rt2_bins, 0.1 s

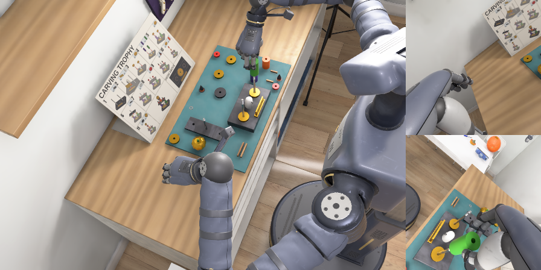R 462 -264 1041, 0 -1 -100, 0 100 -1, 23, tips 15 27 124, 24 66 125, 6 65 125, -10 43 56, -22 42 51. L 447 240 1162, 0 0 -100, -100 0 0, 96, tips 15 12 123, 21 -106 124, 4 -106 125, -13 -107 122, -28 -104 102. Base. Camera 151 502 2114, 30 -36 -88, -90 -41 -13

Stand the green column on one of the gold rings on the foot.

0 128 128 124 128 128 128 233 128 128 128 128 128 128 128 128 128 128 128 128 128 128 128 128 128 128 128 128 128 0 128 128 128 128 128 128 128 128 128 128 128 128 128 128 128 128 128 128
